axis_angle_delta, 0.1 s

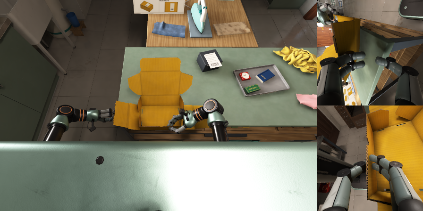R 309 -64 909, -18 75 -64, 97 2 -26, 0, tips 0 -7 145, 12 5 145, -12 10 145. L 372 243 883, 14 -83 -54, -10 53 -84, 20, tips 0 20 130, 12 -17 130, -12 -18 131. Base. Head 0 66. Camera 112 1 1628, 41 0 -91, 0 -100 0

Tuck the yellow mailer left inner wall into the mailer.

right position: -0.1 0.0 -0.2; rotation: -0.18 -0.21 -0.96 0.1; thumb: 0.0 2.7 -1.6; index: 0.0 -2.0 -1.2; middle: 0.0 -2.4 -1.3
left position: 0.2 -2.7 2.9; rotation: -0.39 -0.91 0.15 1.3; thumb: 0.0 0.0 0.0; index: 0.0 0.0 0.0; middle: 0.0 0.0 0.0
base: 0.0 0.0 0.0
head: 0.2 0.0
